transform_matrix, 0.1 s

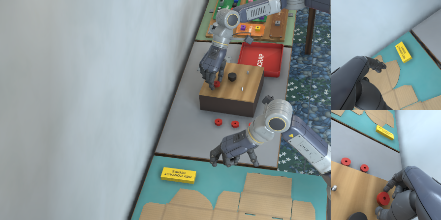R 601 -76 97, 0 -1 -100, 44 90 -1, 20, tips 15 23 124, 15 72 125, 7 43 74, -10 40 66, -21 39 59. L 501 358 164, 0 0 -100, -100 0 0, 96, tips 15 12 123, 23 -106 124, 6 -106 125, -10 -40 66, -21 -39 60. Base. Camera 424 1342 1288, 19 -71 -67, -98 -17 -10
right matrix: -0.899 0.438 0.004 0.601 0.438 0.899 -0.008 -0.076 -0.007 -0.005 -1.000 0.097; gripper: 0.020; thumb: 0.015 0.023 0.124; index: 0.015 0.072 0.125; middle: 0.007 0.043 0.074; ring: -0.010 0.040 0.066; little: -0.021 0.039 0.059
left matrix: 0.000 -1.000 -0.001 0.501 -1.000 0.000 -0.002 0.358 0.002 0.001 -1.000 0.164; gripper: 0.096; thumb: 0.015 0.012 0.123; index: 0.023 -0.106 0.124; middle: 0.006 -0.106 0.125; ring: -0.010 -0.040 0.066; little: -0.021 -0.039 0.060
base: 0.000 0.000 0.000

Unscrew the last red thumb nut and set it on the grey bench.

right matrix: -0.702 0.712 0.001 0.600 0.712 0.702 -0.001 -0.075 -0.001 0.000 -1.000 0.098; index: 0.015 0.071 0.125; middle: 0.007 0.044 0.073
left matrix: 0.000 -1.000 -0.002 0.501 -1.000 0.000 -0.002 0.358 0.002 0.002 -1.000 0.163; ring: -0.010 -0.040 0.067; little: -0.022 -0.039 0.060
